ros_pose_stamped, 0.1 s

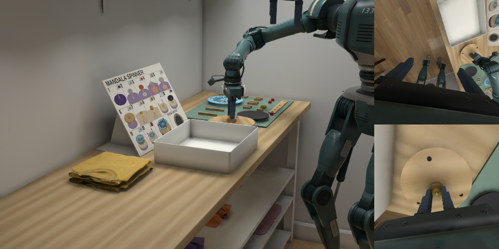R 477 -280 78, 0 -1 -100, -37 -93 1, 23. L 507 51 477, 0 0 -100, 0 -100 0, 110. Base. Camera 1766 1499 668, -50 -82 -28, -86 52 0
right_pose: {position: {x: 0.4768, y: -0.2803, z: 0.0780}, orientation: {x: 0.982, y: -0.191, z: 0.002, w: 0.005}}
right_gripper: {position: 0.0227}
left_pose: {position: {x: 0.5068, y: 0.0510, z: 0.4773}, orientation: {x: 1.000, y: 0.000, z: 0.001, w: 0.000}}
left_gripper: {position: 0.1100}
base: {forward: 0.0000, left: 0.0000, turn_left: 0.000}

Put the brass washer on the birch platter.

right_pose: {position: {x: 0.4768, y: -0.2803, z: 0.0720}, orientation: {x: 0.982, y: -0.191, z: 0.002, w: 0.005}}
right_gripper: {position: 0.0002}
left_pose: {position: {x: 0.5068, y: 0.0509, z: 0.4773}, orientation: {x: 1.000, y: 0.000, z: 0.000, w: 0.000}}
base: {forward: -0.0001, left: 0.0000, turn_left: 0.000}
